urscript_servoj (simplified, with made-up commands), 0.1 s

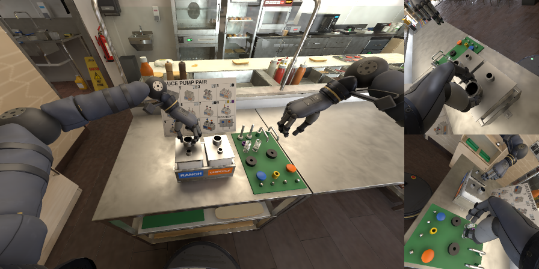R joints 86 63 -70 92 122 -89 -60, 487 -285 234, 0 0 -100, -5 100 0, 19, tips 15 29 125, 24 64 125, 6 64 125, -10 40 66, -22 39 60. L joints 91 38 -90 90 124 -70 -46, 494 82 162, -17 1 -99, 9 100 -1, 29, tips 15 -24 124, 24 -68 125, 6 -68 125, -11 -43 56, -22 -42 51. Torso joints 645. Base. Camera 132 5 560, 71 4 -71, 5 -100 0
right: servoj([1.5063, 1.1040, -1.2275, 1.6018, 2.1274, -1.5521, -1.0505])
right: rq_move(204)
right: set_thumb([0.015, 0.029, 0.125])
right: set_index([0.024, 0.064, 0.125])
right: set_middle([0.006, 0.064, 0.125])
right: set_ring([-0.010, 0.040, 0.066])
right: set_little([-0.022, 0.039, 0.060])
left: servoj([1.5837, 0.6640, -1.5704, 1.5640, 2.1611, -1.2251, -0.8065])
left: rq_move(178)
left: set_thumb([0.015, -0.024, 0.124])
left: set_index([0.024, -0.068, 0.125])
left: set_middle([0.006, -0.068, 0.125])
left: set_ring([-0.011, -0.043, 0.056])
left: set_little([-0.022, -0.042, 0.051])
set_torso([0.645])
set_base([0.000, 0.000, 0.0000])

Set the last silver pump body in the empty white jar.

right: servoj([1.5055, 1.1048, -1.2276, 1.6030, 2.1274, -1.5516, -1.0506])
right: set_ring([-0.010, 0.040, 0.067])
left: servoj([1.5659, 0.6629, -1.5718, 1.5609, 2.1513, -1.2155, -0.8156])
left: rq_move(218)
left: set_thumb([0.018, -0.054, 0.114])
left: set_index([0.022, -0.052, 0.120])
left: set_middle([0.006, -0.054, 0.119])
left: set_ring([-0.010, -0.042, 0.056])
left: set_little([-0.021, -0.041, 0.051])
set_base([0.000, 0.000, -0.0001])
